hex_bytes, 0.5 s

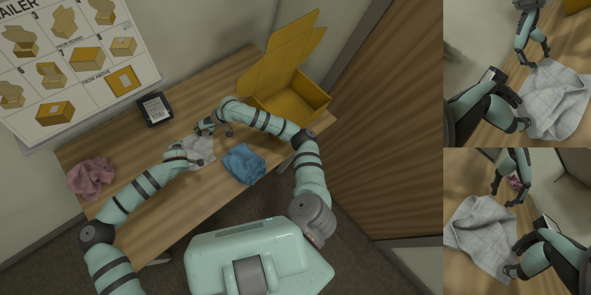R -43 860 464, 0 100 1, -100 0 5, 29, tips 13 19 105, 18 61 105, 4 60 105. L -133 841 356, -1 100 0, 23 0 -97, 29, tips 13 -18 104, 18 -60 105, 3 -60 105. Base. Camera 897, 3 91 42, 100 -3 0

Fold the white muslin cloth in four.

8038008C980680A7D8A23800800800800800800800800800814806938807816883A16800800800800800800800800800800800800
